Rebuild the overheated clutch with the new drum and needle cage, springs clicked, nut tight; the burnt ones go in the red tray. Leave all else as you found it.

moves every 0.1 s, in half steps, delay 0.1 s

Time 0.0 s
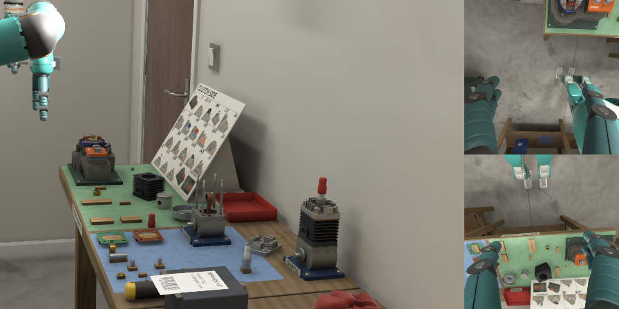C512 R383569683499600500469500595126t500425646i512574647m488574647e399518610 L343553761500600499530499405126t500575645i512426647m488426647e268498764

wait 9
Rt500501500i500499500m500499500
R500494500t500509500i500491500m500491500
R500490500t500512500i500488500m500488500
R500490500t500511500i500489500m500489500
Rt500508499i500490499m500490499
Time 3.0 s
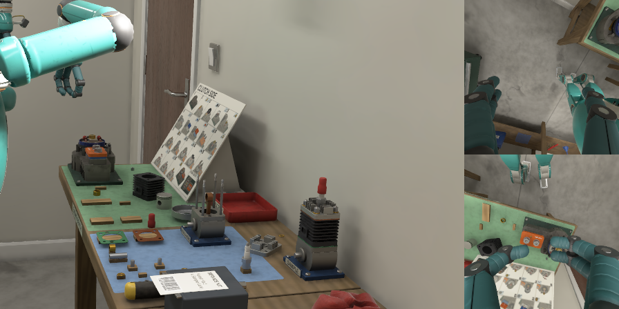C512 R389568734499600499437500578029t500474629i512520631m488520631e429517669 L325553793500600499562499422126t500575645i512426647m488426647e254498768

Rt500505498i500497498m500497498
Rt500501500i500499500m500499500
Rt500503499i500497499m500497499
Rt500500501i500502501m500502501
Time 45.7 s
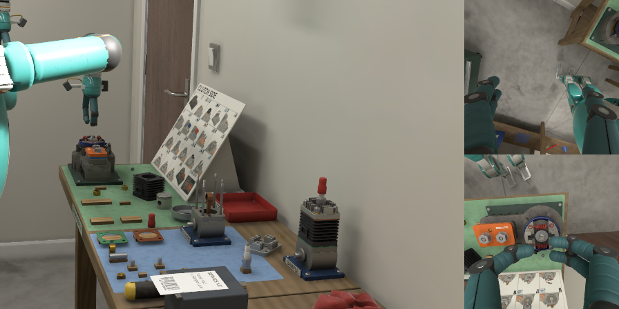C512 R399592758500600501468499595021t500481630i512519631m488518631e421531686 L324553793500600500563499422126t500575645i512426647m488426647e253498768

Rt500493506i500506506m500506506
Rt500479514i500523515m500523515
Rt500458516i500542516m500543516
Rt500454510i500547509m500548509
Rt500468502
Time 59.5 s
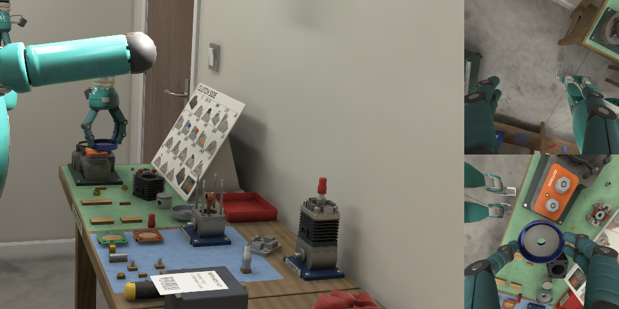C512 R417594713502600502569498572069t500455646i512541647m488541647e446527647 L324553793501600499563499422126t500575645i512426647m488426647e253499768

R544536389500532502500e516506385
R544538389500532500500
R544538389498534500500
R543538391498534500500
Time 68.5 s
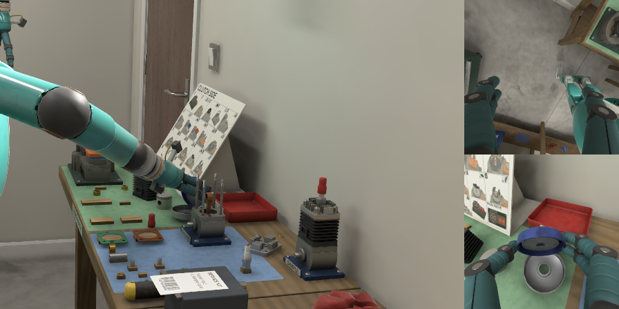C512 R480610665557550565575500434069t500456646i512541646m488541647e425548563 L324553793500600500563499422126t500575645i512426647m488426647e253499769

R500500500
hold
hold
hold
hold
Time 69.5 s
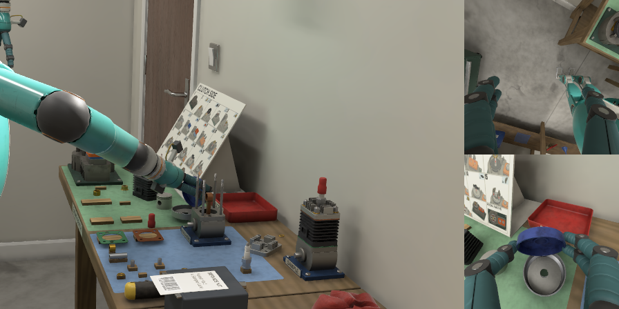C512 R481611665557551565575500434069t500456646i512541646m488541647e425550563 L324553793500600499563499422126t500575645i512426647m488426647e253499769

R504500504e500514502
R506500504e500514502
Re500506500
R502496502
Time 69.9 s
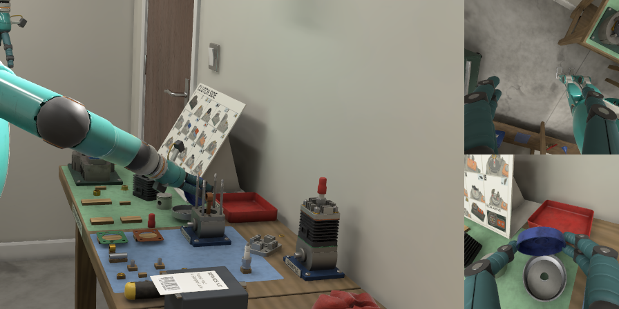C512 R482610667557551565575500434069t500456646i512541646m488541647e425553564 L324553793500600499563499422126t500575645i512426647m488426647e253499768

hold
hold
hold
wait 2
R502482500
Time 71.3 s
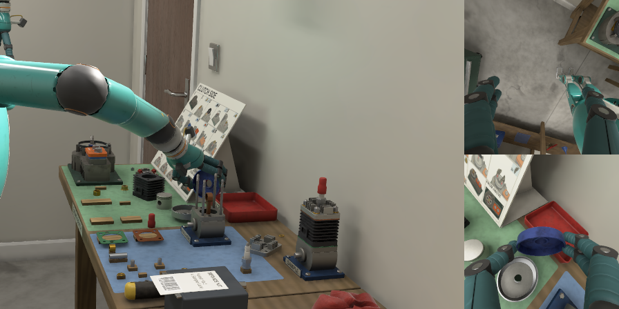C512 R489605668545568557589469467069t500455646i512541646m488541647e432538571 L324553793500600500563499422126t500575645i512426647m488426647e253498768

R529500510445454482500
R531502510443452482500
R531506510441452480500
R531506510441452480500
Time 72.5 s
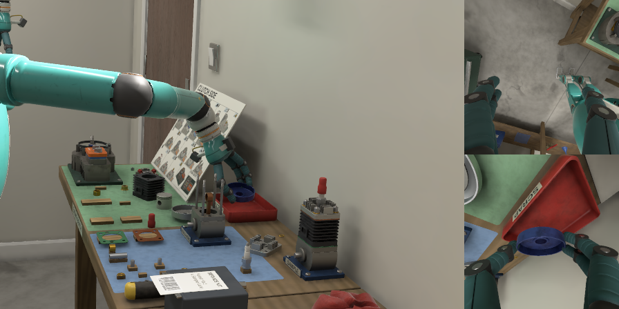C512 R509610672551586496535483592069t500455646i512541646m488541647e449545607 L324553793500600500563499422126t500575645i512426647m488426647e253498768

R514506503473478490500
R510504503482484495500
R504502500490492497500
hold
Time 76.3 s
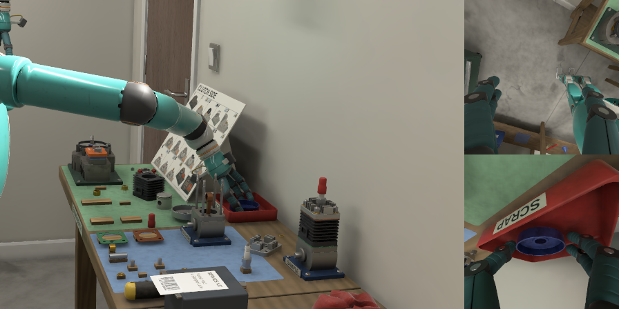C512 R512621677558581489520499598080t500451646i512548646m488548647e450551618 L324553793500600500563499422126t500575645i512426647m488426647e253499768

R498464500
R490442497
R476432492500502502500t500504500i500496500m500496500
R441448482502502506500t500512500i500488500m500488500
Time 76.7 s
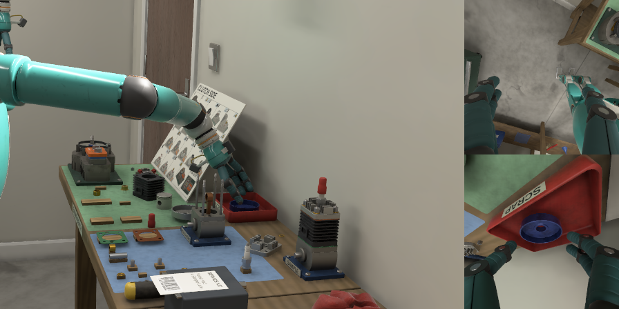C512 R510612677558581489520499598080t500451646i512548646m488548647e450547616 L324553793500600500563499422126t500575645i512426647m488426647e253499768

R404472473503502512500i500488500
R384486468503502514500t500509500i500488500m500488500e490472443
R380488470503502516500t500511500i500488500m500488500e489472451
R377488480503502518500t500512500i500488500m500488500
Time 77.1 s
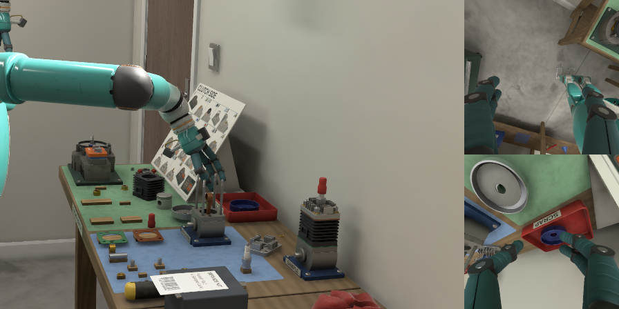C512 R490606671551585490521499598055t500463646i512535647m488535647e449541606 L324553793500600499563499422126t500575645i512426647m488426647e253499768

R374488492505504518500t500512500i500488500m500488500
R377486508505504518500t500513500i500488500m500488500
R378486524505502518500t500506498i500496499m500495499
R381486542503502518500t500503500i500498500m500497500
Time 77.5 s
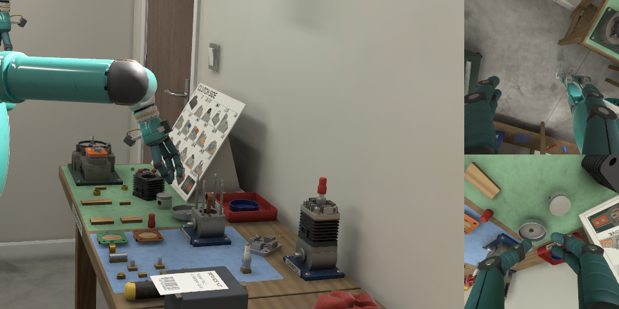C512 R463602670540591492522498597026t500478646i512521647m488521647e448538601 L324553793500600500563499422126t500575645i512426647m488426647e253499769

R386486554503504518500t500505499i500496499m500496499e514506567
R395486569505502518500t500513496i500490497m500490497e512508585
R404486582505502518500t500502500i500499500m500498500e510512597
R412490590503502516500t500507498i500495499m500494499e505516609
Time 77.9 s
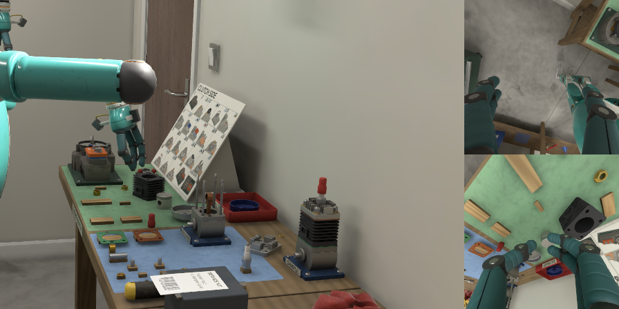C512 R440599682529596495524498597012t500486643i512515645m488515645e450539614 L324553793500600500563499422126t500575645i512426647m488426647e253498768

R421486599505502514500t500495503i500503502m500503502e496512614
R427488603505502514500m500503501e488510611
R433490606505502514500t500495502
R442490610505502512500
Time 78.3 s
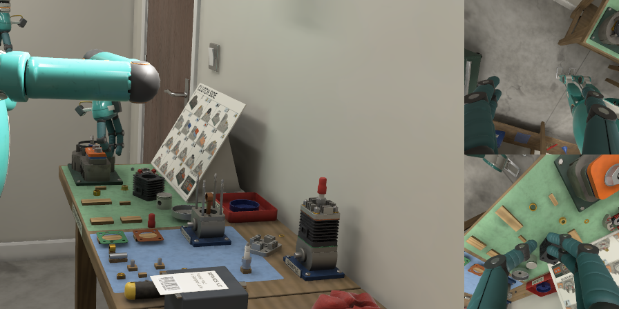C512 R422597704518598497526499597016t500483646i512517646m488516646e450542638 L324553793500600500563499422126t500575645i512426647m488426647e253499769

R450494613503502512500
R456494615503500510500
R458494619505500510500
R460496618505500508500
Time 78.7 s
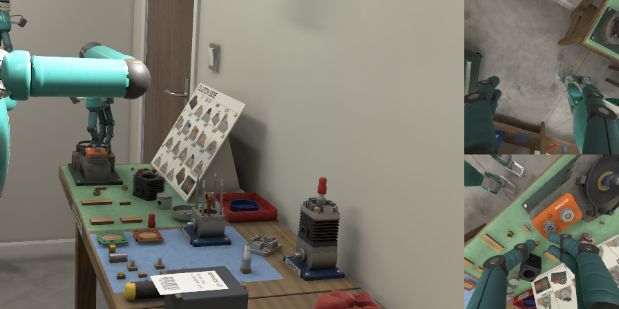C512 R411595728509600498527499596019t500482646i512517647m488518647e442543661 L324553793500600500563500422126t500575645i512426647m488426647e253499769

R464496612505500508500
R469496596504502506500
R477498579504502506500
R482498559504500504500
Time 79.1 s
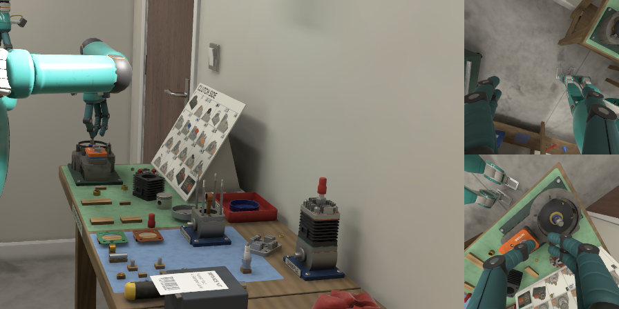C512 R403594751503600500528499596019t500482646i512517647m488518647e429543679 L324553793500600500563499422126t500575645i512426647m488426647e253499769

R489498539504500502500
R495498520
hold
hold
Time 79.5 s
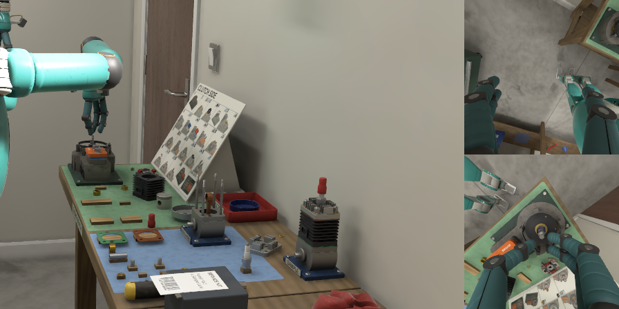C512 R401594758501600501528498596019t500482646i512517647m488518647e422543686 L324553793500600500563499422126t500575645i512426647m488426647e253499769

hold
hold
R498514502
R494526502e498508502
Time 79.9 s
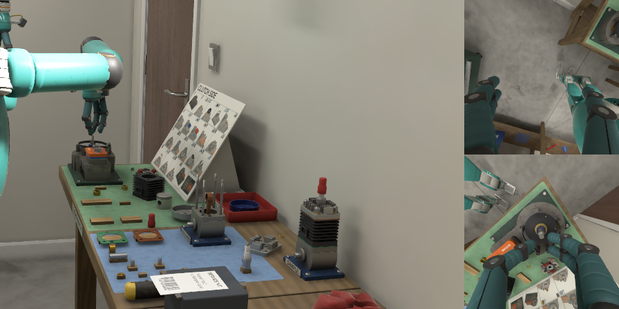C512 R401594758501600502528498596019t500482646i512517647m488518647e422543686 L324553793500600500563499422126t500575645i512426647m488426647e253499769

R492536501e498514500
R492538501e496518500
R496534500
R500522500
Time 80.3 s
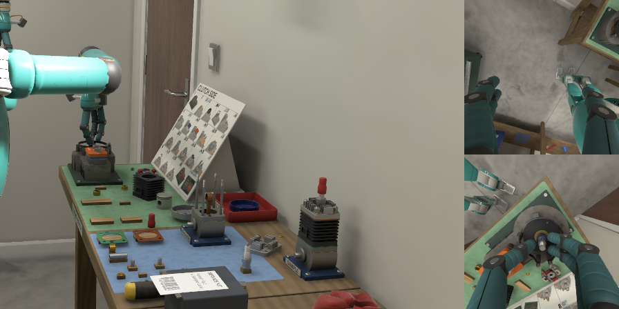C512 R400602758501600502528498596019t500482646i512517647m488518647e421546686 L324553793500600500563499422126t500575645i512426647m488426647e253499769

R502518500
R500514500
R500508500
hold
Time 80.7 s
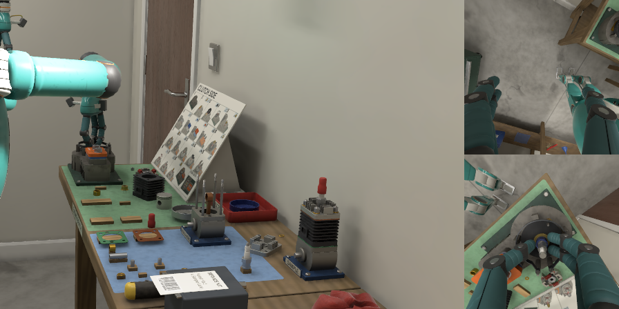C512 R400605758501600502528498596019t500482646i512517647m488518647e421548686 L324553793500600500563499422126t500575645i512426647m488426647e253499768

Rt500505500i500496500m500496500
Rt500506500i500495500m500495500
Rt500506500i500495500m500495500
Rt500500499i500498500m500495500
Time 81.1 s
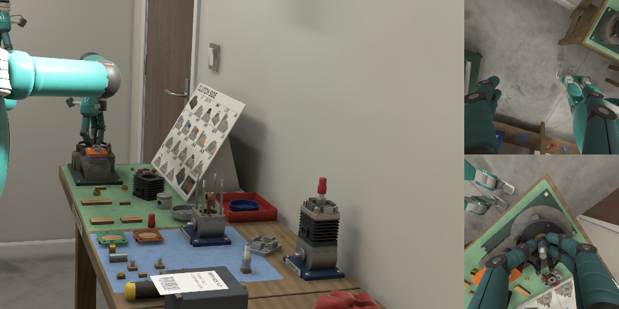C512 R400605758501600502528498596013t500485646i512514647m488514647e421548686 L324553793500600500563499422126t500575645i512426647m488426647e253499768

Rt500503499m500499500
Rt500507497i500496498m500496498
Rt500512496i500493497m500494497
Rt500513495i500491497m500492497
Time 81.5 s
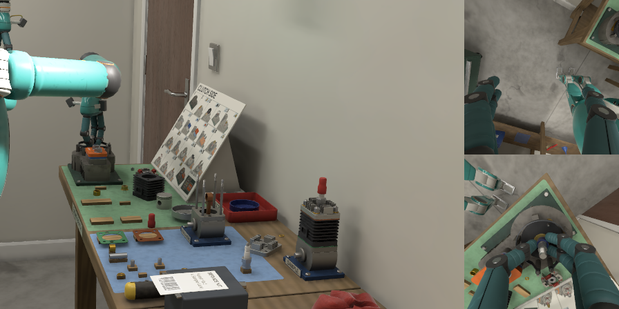C512 R400605758501600502528498596011t500485646i512514647m488513647e421548686 L324553793500600500563499422126t500575645i512426647m488426647e253499768

Rm500492497
hold
Ri500491496
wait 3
R500490500
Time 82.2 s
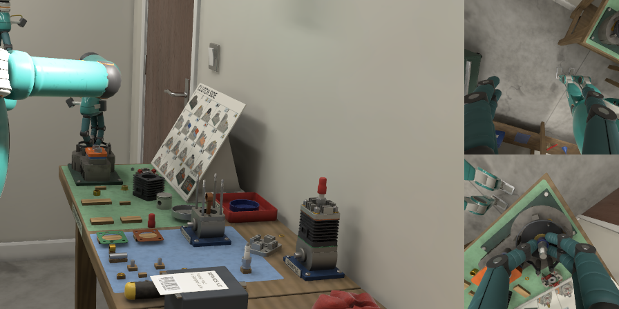C512 R400605758501600502528498596011t500486646i512514647m488513647e421548686 L324553793500600500563499422126t500575645i512426647m488426647e253499768

R500480500
R500470502
R500466502
R500452500
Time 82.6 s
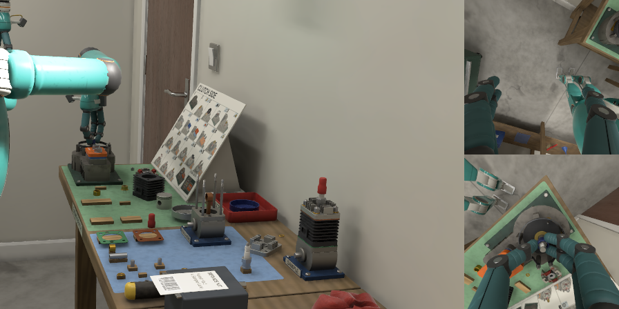C512 R400601758501600502528498596009t500487646i512512646m488513646e421546686 L324553793500600500563499422126t500575645i512426647m488426647e253499768

R502436496500498500500
R512442469500488500500
R526458436498478498500
R538484406498468498500e571494427
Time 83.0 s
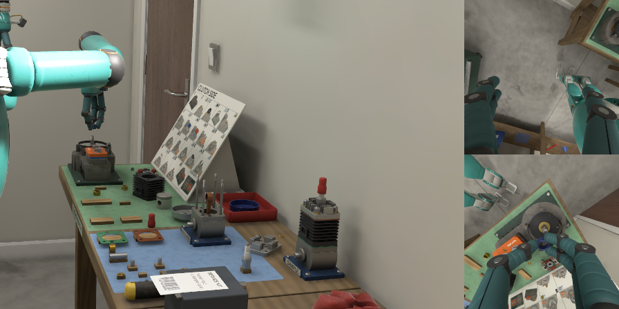C512 R401589754501600502522498597009t500487646i512512646m488513646e423541684 L323553793500600499563499422126t500575645i512426647m488426647e253499768

R545504391498464496500e576504409
R548516383496462496500e571512399
R548518383496460496500e563512394
R552518385498458496500
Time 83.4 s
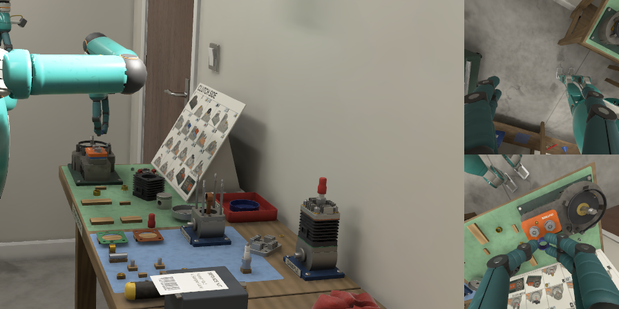C512 R411590731504600502496498600009t500487646i512512646m488513646e439541665 L324553793501600499563499422126t500575645i512426647m488426647e253499769

R556518387496458496500
R561516392498458496500i500494498m500492496
R567518394500456496500
R573518397500454496500
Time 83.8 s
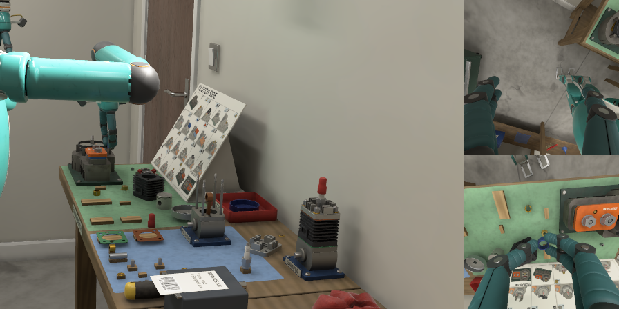C512 R424593707507600504465498594009t500487646i512512646m488513646e449543640 L324553793501600499563499422126t500575645i512426647m488426647e253499769

R577518401500452494500
R584520407500452494500
R590520412500450494500
R599520427502444494500
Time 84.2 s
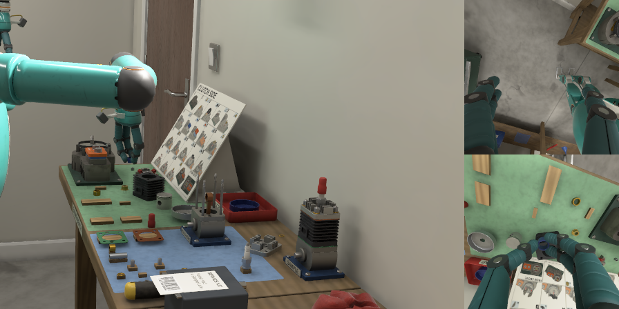C512 R441598686509599508435499576009t500487646i512512646m488513646e450542611 L324553793501600499563499422126t500575645i512426647m488426647e253499769

R610522441502436494500
R617526462504432494500e483492453
R622526480507432492500
R622524502506434494500
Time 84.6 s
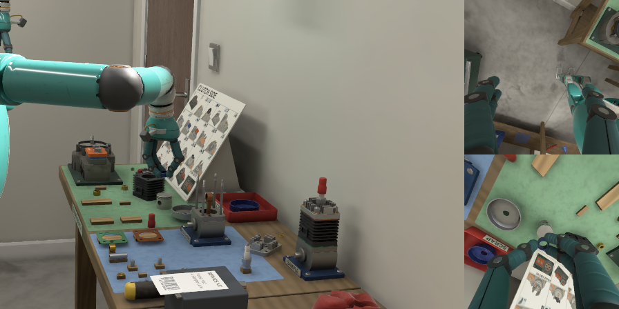C512 R465603675507599516408500538009t500487646i512512646m488513646e445540594 L324553793500600500563499422126t500575645i512426647m488426647e253499769

R619524522506438496500
R609522541506444496500
R601518553504448496500
R583518552504456496500
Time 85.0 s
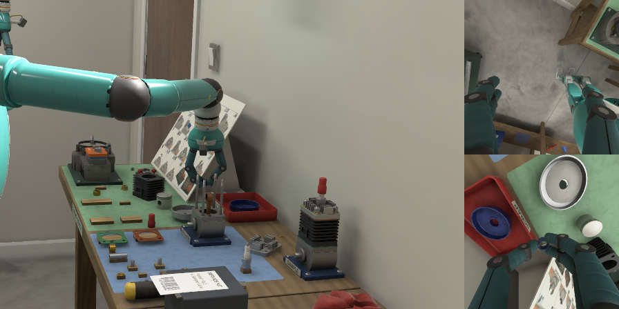C512 R490608681500597523400501496009t500487646i512512646m488513646e448546603 L324553793500600500563499422126t500575645i512426647m488426647e253499768

R567518545504462496500
R558520538502468498500
R538532527500478498500
R517548517500490498500
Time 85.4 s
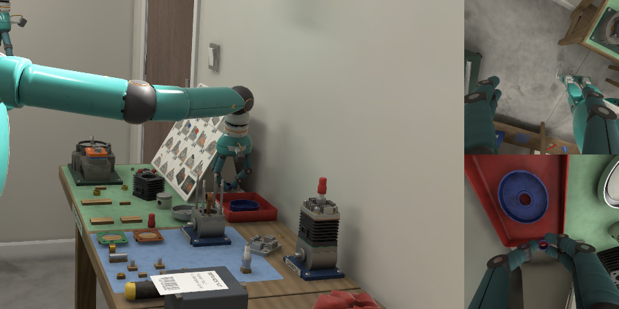C512 R504612689494597525404502471009t500487646i512512646m488513646e450551625 L324553793500600500563499422126t500575645i512426647m488426647e253498768

R506546506
R502532504
R500520502
R498516502
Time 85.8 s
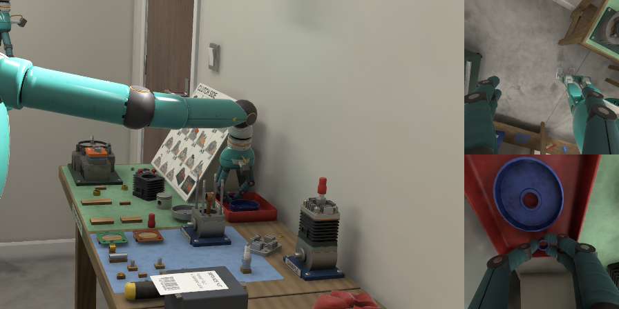C512 R505620691494597525405503468009t500487646i512512646m488513646e449555632 L324553793500600500563499422126t500575645i512426647m488426647e253499768

R498510500
hold
R500504500
hold
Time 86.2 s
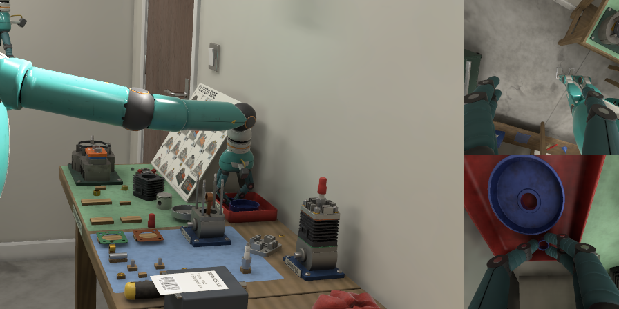C512 R505622691495597525405503468009t500487646i512512646m488513646e449556632 L324553793500600500563499422126t500575645i512426647m488426647e253498768

hold
Rt500507497i500496499m500495498
Rt500501500i500499500m500499500
Rt500499500i500501500m500501500
Rt500498500i500503500m500503500
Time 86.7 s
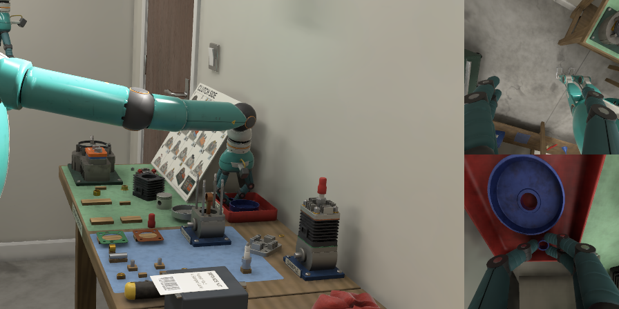C512 R505622691495597525405503469010t500486646i512512646m488513646e449556632 L324553793500600499563499422126t500575645i512426647m488426647e253498768

Rt500497499i500504500m500504500
Rm500503500
Ri500504501
Ri500505502m500499500
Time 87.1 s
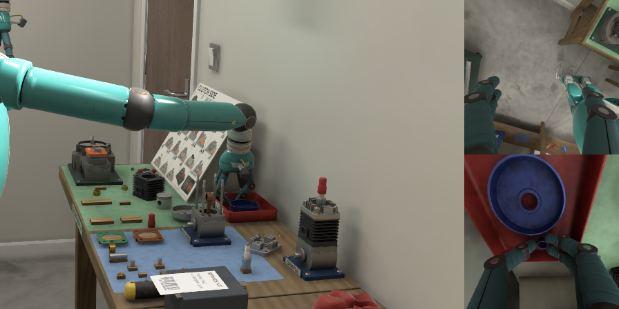C512 R505622691495597525405503469015t500483645i512513645m488516646e449556632 L324553793500600500563499422126t500575645i512426647m488426647e253499768

Ri500505502
Ri500506502
hold
Ri500506502
Ri500506502
R500494500i500506503
R500478500i500507503
R498458500500502500500
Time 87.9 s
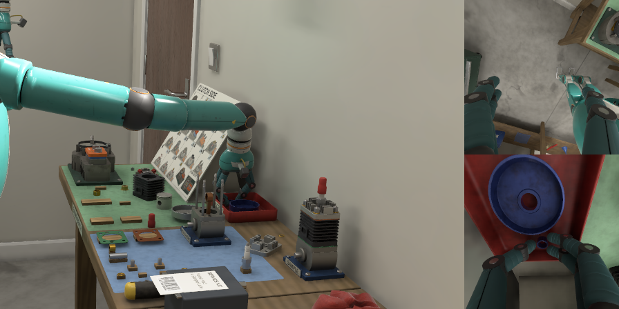C512 R505621691494597525405503468018t500482645i512518647m488516646e449556632 L324553793500600499563499422126t500575645i512426647m488426647e253499768

R493442491500510500500t500499500i500498499m500501500e509466460
R481444479500524500500t500497500i500499499m500504500
R467466462498544502500
R453484451496560502500
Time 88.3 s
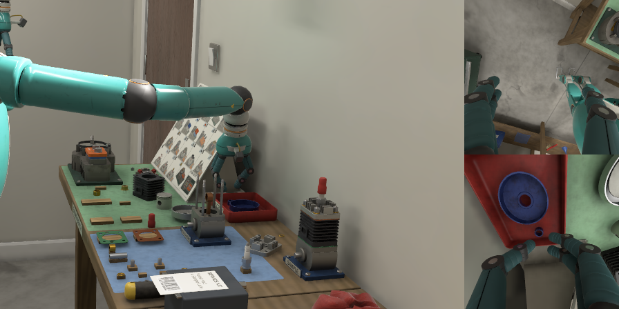C512 R502610688498597524402503481021t500481645i512519647m488517646e450551624 L324553793501600499563499422126t500575645i512426647m488426647e253499769

R443494446494572504500t500499500m500502501
R437494448494578504500
R431496457496578504500
R428496467496580506500
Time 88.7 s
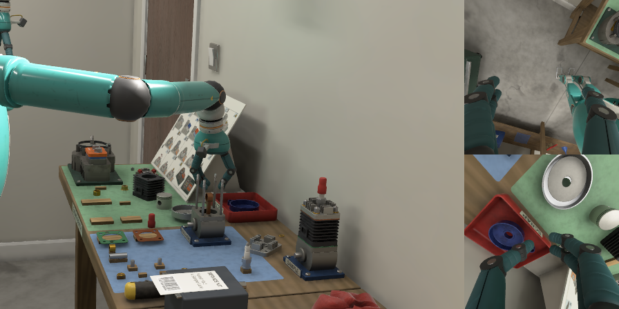C512 R491608676509598518406502533024t500479645i512520647m488520647e448546603 L324553793501600499563499422126t500575645i512426647m488426647e253499769

R425494481497580508500e490476471
R421494489497580508500
R418494498497580508500
R418498504497580510500
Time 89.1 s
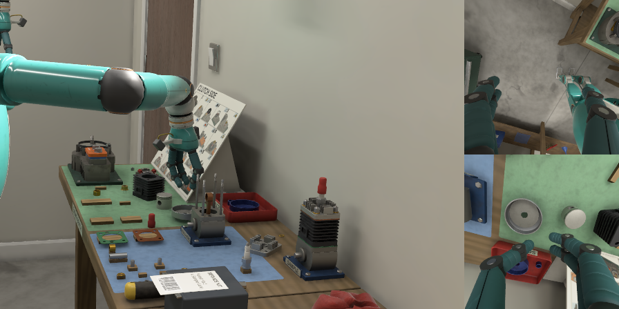C512 R474607672513599509440500580024t500479645i512520647m488520647e446541595 L324553793500600500563499422126t500575645i512426647m488426647e253498768

R413496514499580510500
R410496522499580508500
R408500528501580508500
R408504534501580508500
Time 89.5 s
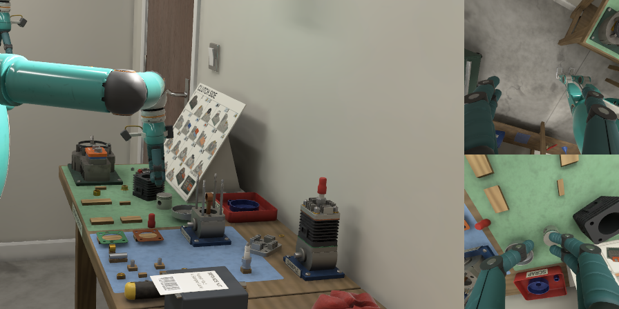C512 R455606675510599501494499600024t500479645i512520647m488520647e447542598 L324553793500600500563499422126t500575645i512426647m488426647e253498768

R403510546503578508500e514522559
R398516557503576508500
R397522565506572506500
R403524568506568504500
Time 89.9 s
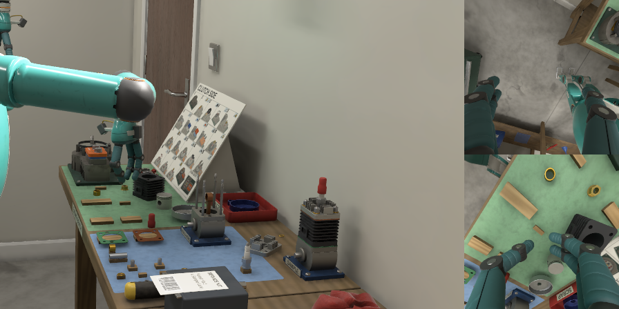C512 R434609685505600499548499588024t500479645i512520647m488520647e450548611 L324553793500600500563499422126t500575645i512426647m488426647e253499769

R414524560504560504500
R429520549504550504500
R452518533504536504500
R471516520502522502500
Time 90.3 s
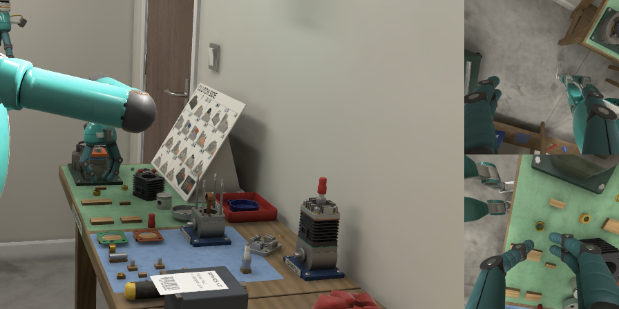C512 R417613697502600500579498562024t500479645i512520647m488520647e449557628 L324553793500600500563499422126t500575645i512426647m488426647e253499769

R487510509502510502500
R496504504502504500500
hold
hold
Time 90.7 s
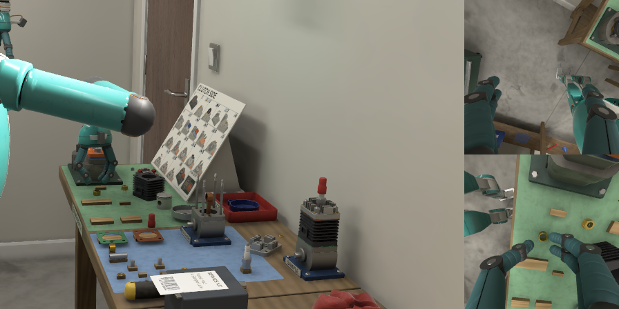C512 R414615699502600501583498555024t500479645i512520647m488520647e448560632 L324553793500600500563499422126t500575645i512426647m488426647e253499769

hold
R502512500t500501500i500499500m500499500
R502524502
R502528502
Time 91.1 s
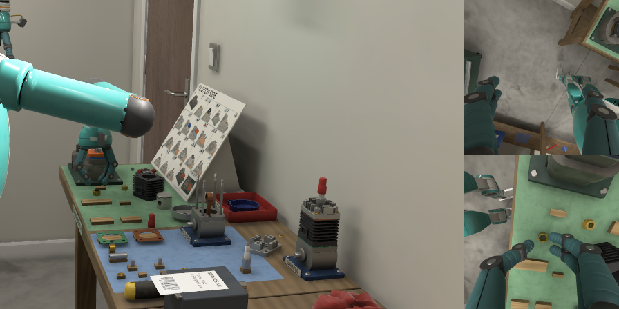C512 R414617699502600501583498555023t500480645i512519647m488520647e448560632 L324553793500600500563499422126t500575645i512426647m488426647e253499769

R502524502
R500520500
R500514500
R500510500
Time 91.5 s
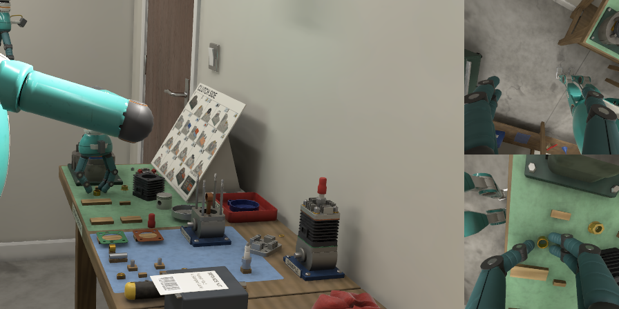C512 R415622699501600501583498555022t500480645i512519647m488519647e447563631 L324553793500600500563499422126t500575645i512426647m488426647e253499769

R500510500
hold
hold
R500502500498500500500t500503501i500496500m500495500
Rt500504501i500495500m500494500
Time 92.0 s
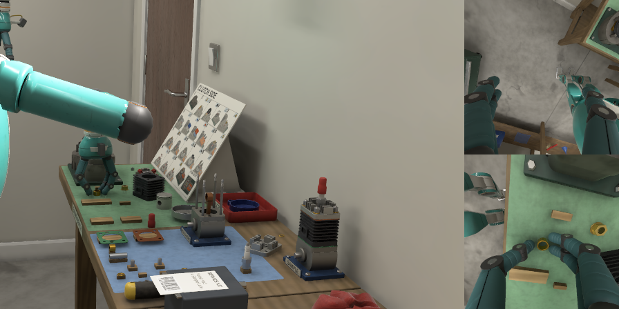C512 R415623699501600501583498555022t500480645i512519647m488519647e447564631 L324553793500600500563499422126t500575645i512426647m488426647e253499769

R500504500500500500500t500504500i500495500m500494500
R502504500t500506500i500495500m500494500
Rt500506500i500495500m500494500
Rt500501500i500495500m500499500
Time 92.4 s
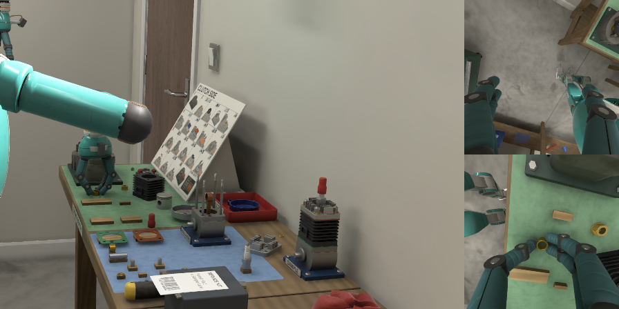C512 R414623699501600501583499556013t500483646i512514647m488514647e447564632 L323553793500600500563499422126t500575645i512426647m488426647e253499769

Ri500494500m500499499
Rt500505498i500498499m500495498
Rt500511497i500496498m500491497
Rt500516494i500493496m500488496
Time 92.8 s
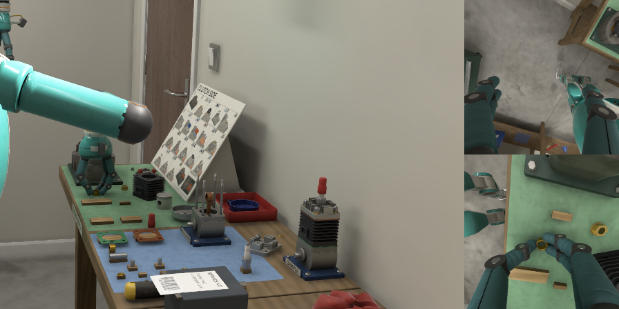C512 R414623699501600501583499556011t500484646i512510647m488513647e447564632 L324553793500600500563499422126t500575645i512426647m488426647e253499769

Ri500491496m500488496
Rm500487495
hold
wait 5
R502486500
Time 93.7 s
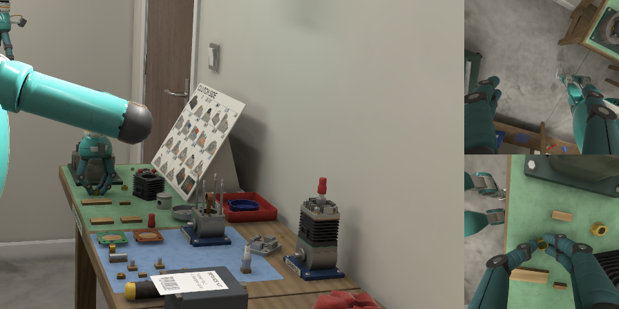C512 R414623699501600501583499556008t500486646i512510646m488512647e447564632 L324553793500600500563499422126t500575645i512426647m488426647e253499769

R500466502e506474504
R497442514500496500500
R494428528500490500500
R488424555500482500500
